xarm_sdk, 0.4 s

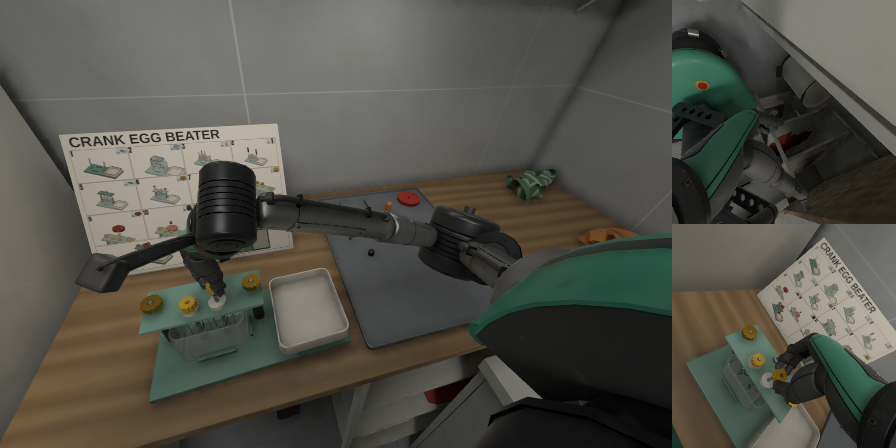R 420 -49 1010, 0 0 -100, 98 19 0, 13, tips 14 32 125, 24 60 125, 5 60 125, -10 43 56, -22 41 51. L 275 231 694, 37 -91 18, -12 15 98, 96, tips 15 12 123, 21 -106 124, 4 -106 125, -13 -107 122, -28 -104 102. Base. Head -34 36. Camera 108 -49 1353, 62 -45 -64, -56 -83 5
right.set_servo_cartesian([419.5, -48.8, 1010.0, -179.8, 0.2, 100.8])
right.set_gripper_position(117)
right.move_thumb(14.3, 31.7, 124.8)
right.move_index(23.6, 59.9, 125.1)
right.move_middle(5.3, 60.0, 125.4)
right.move_ring(-10.0, 42.6, 55.9)
right.move_little(-21.8, 41.4, 50.8)
left.set_servo_cartesian([275.5, 230.8, 694.3, 79.4, -2.9, 22.7])
left.set_gripper_position(850)
left.move_thumb(15.1, 12.0, 123.1)
left.move_index(21.1, -105.7, 124.2)
left.move_middle(4.0, -106.2, 125.3)
left.move_ring(-12.5, -106.9, 121.5)
left.move_little(-28.1, -104.4, 102.2)
base.move(0.0, 0.0, 0.0)
head.move(-33.9, 36.1)

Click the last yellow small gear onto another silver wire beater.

right.set_servo_cartesian([414.5, -45.6, 1007.4, -179.8, 0.2, 100.8])
right.set_gripper_position(2)
right.move_thumb(16.6, 54.3, 117.0)
right.move_index(21.7, 48.7, 120.9)
right.move_middle(5.2, 49.0, 120.4)
right.move_ring(-10.1, 42.8, 55.6)
right.move_little(-21.3, 41.0, 51.8)
left.set_servo_cartesian([275.5, 230.9, 694.1, 79.4, -3.0, 22.7])
base.move(0.0, -0.1, 0.0)
